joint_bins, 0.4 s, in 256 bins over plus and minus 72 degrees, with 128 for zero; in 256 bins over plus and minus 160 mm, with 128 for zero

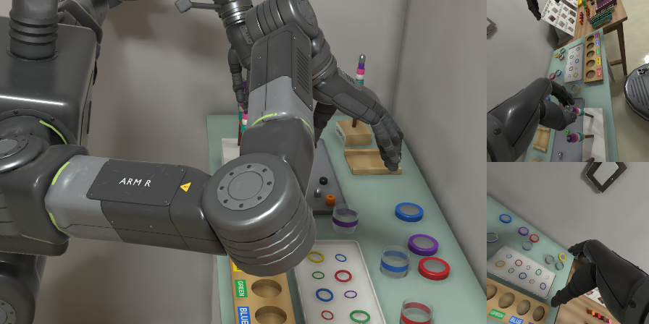R joints 110 35 -72 114 -107 101 -106, 471 -98 1055, 0 0 -100, 100 0 0, 96, tips 15 -12 123, 21 106 124, 4 106 125, -13 107 122, -28 104 102. L joints 138 87 -116 124 115 -67 -26, 365 291 960, 0 0 -100, -49 87 0, 16, tips 16 -31 124, 24 -61 126, 6 -63 126, -10 -42 57, -22 -41 52. Torso joints 207. Base. Camera 235 -1071 1584, 8 87 -48, 100 -7 4

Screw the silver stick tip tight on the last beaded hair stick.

128 128 128 128 128 128 128 255 128 128 128 128 128 128 128 128 128 128 128 128 128 128 128 125 128 137 152 77 117 231 50 128 128 128 127 128 128 128 128 128 128 128 132 128 128 131 128 128 128 128
